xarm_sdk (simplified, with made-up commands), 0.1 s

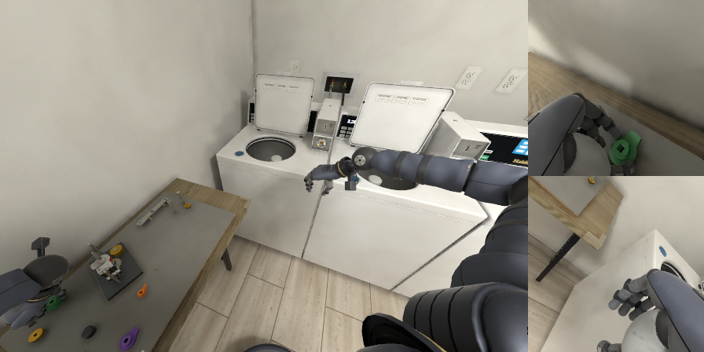R 518 -398 1014, 11 -7 -99, 73 68 3, 39, tips 15 19 125, 21 74 126, 4 74 125, -12 74 122, -28 76 110. L 494 506 889, 25 8 -97, 30 -95 0, 19, tips 15 -23 124, 15 -71 125, 6 -43 74, -10 -40 66, -22 -39 59. Base. Camera 130 -30 1508, 71 -27 -65, -35 -94 0
right.set_servo_cartesian([518.4, -397.8, 1013.6, 178.4, 7.3, 132.9])
right.set_gripper_position(348)
right.move_thumb(14.5, 19.5, 124.6)
right.move_index(21.4, 73.8, 125.9)
right.move_middle(4.1, 73.9, 125.2)
right.move_ring(-12.5, 74.3, 121.6)
right.move_little(-27.7, 76.3, 109.6)
left.set_servo_cartesian([494.5, 505.9, 889.4, 179.9, -15.1, 17.8])
left.set_gripper_position(167)
left.move_thumb(15.3, -23.3, 124.4)
left.move_index(15.3, -70.8, 125.1)
left.move_middle(6.3, -43.5, 73.8)
left.move_ring(-10.1, -39.9, 66.1)
left.move_little(-21.7, -38.6, 59.3)
base.move(0.0, 0.0, 0.0)

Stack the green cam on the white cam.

right.set_gripper_position(350)
right.move_thumb(14.7, 19.5, 124.9)
right.move_index(21.4, 74.5, 125.9)
right.move_middle(4.2, 74.0, 125.1)
right.move_ring(-12.4, 74.1, 121.6)
right.move_little(-27.7, 76.5, 109.5)
left.set_servo_cartesian([494.5, 505.9, 889.5, 179.9, -15.1, 17.8])
left.set_gripper_position(119)
left.move_thumb(15.3, -27.3, 124.4)
left.move_index(15.3, -66.8, 125.1)
left.move_middle(6.3, -43.5, 73.9)
left.move_ring(-10.2, -40.1, 65.6)
left.move_little(-21.5, -38.6, 59.2)
